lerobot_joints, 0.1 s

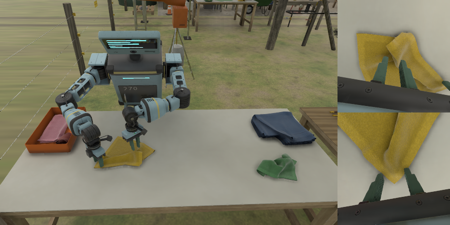R joints 107 28 -84 72 80 -87 -91, 612 -194 28, 1 0 -100, 71 70 1, 45. L joints 115 8 -91 78 81 -90 -71, 555 6 80, 9 6 -99, 63 -78 1, 25. Torso joints 387. Base. Camera 1417 136 931, -81 5 -58, 5 100 1
{"right_j1.pos": 106.5, "right_j2.pos": 28.5, "right_j3.pos": -84.3, "right_j4.pos": 72.3, "right_j5.pos": 79.9, "right_j6.pos": -86.5, "right_j7.pos": -91.1, "right_grip.pos": 41, "left_j1.pos": 115.3, "left_j2.pos": 8.3, "left_j3.pos": -90.9, "left_j4.pos": 77.9, "left_j5.pos": 81.0, "left_j6.pos": -89.6, "left_j7.pos": -71.3, "left_grip.pos": 23, "t1.pos": 387.2, "forward.pos": 0.0, "left.pos": 0.0, "turn_left.pos": 0.0}

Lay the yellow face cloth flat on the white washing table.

{"right_j1.pos": 107.9, "right_j2.pos": 29.0, "right_j3.pos": -83.4, "right_j4.pos": 73.9, "right_j5.pos": 80.6, "right_j6.pos": -88.5, "right_j7.pos": -90.3, "right_grip.pos": 41, "left_j1.pos": 115.2, "left_j2.pos": 9.1, "left_j3.pos": -88.8, "left_j4.pos": 74.4, "left_j5.pos": 83.2, "left_j6.pos": -90.5, "left_j7.pos": -68.3, "left_grip.pos": 20, "t1.pos": 387.3, "forward.pos": 0.0, "left.pos": 0.0, "turn_left.pos": 0.0}
